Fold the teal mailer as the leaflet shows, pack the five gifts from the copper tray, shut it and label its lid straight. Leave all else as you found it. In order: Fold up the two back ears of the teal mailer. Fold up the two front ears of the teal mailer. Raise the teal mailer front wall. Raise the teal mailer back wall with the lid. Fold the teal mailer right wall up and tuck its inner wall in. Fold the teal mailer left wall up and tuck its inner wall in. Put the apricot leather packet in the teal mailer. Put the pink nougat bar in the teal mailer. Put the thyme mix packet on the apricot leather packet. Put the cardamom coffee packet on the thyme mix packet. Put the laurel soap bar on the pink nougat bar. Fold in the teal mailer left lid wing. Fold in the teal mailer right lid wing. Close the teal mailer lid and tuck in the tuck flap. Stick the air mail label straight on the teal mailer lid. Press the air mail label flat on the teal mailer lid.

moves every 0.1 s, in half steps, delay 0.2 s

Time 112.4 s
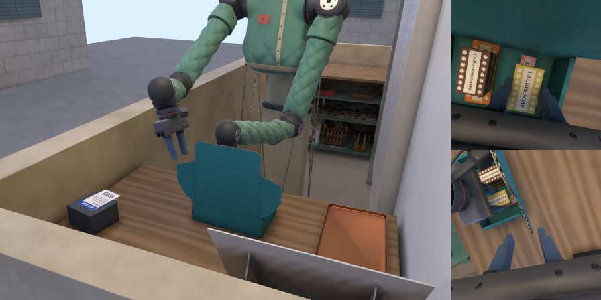C523 R466619522526595483444500417040e453590657 L499658523489597477409500543044e578628638

L500530500
L502518502
L502506502
L502500502500500500515
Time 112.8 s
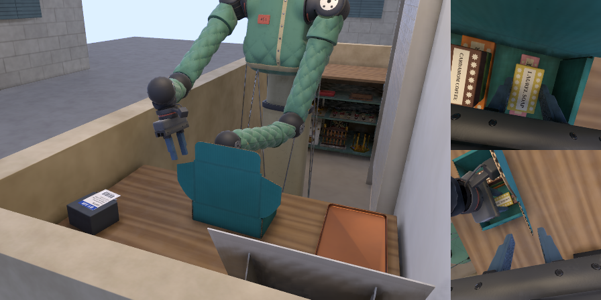C523 R466619522526595483444500417040e453590657 L498666523489597476410500543044e579628638

L500498500500500500512
L500496500
hold
L502494502
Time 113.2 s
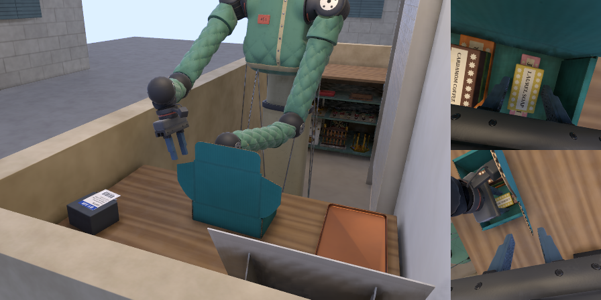C523 R466619522526595483444500417040e453590657 L498666523489597477410500543056e579628638

L502480502
L502458504
L507428510
L515410515500502500500
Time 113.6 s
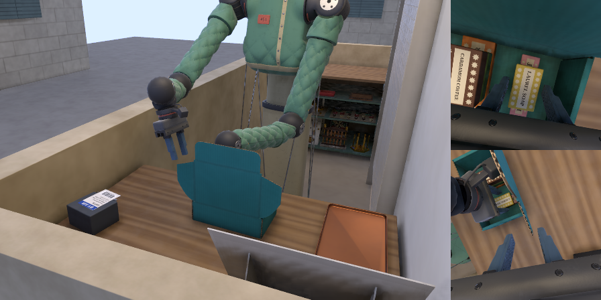C523 R466619522526595483444500417040e453590657 L499662523488597477410500543056e578628638

L538412506498508502500
L561426488496518506484
L578444471495534510500
L586458463493548516500
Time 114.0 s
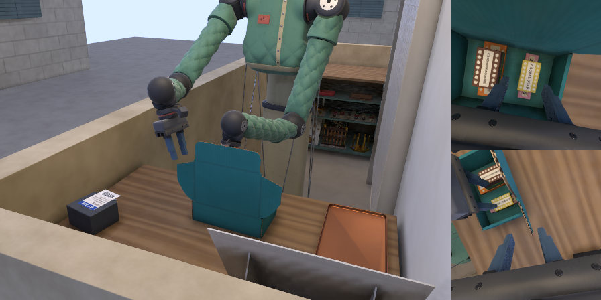C523 R466619522526595483444500417040e453590657 L506644523485596476413498549056e583629637

L592462460493554518500
L590462460493554518500
L590460460491556521500
L588460462491556521500
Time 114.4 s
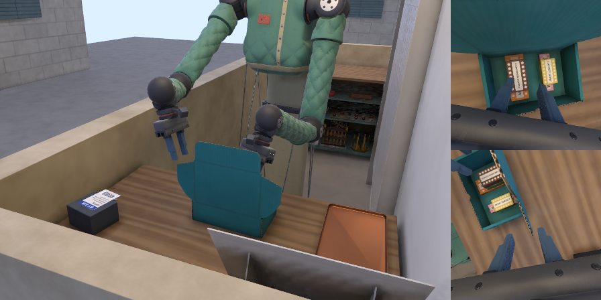C523 R467619522525595483444500417040e453590657 L525636515464591481438492578040e603631629

L588460462491554521500e570476441
L584458461491554521500e560470438
L571456451491554519500e549458421
L554454440491554519500e530446406
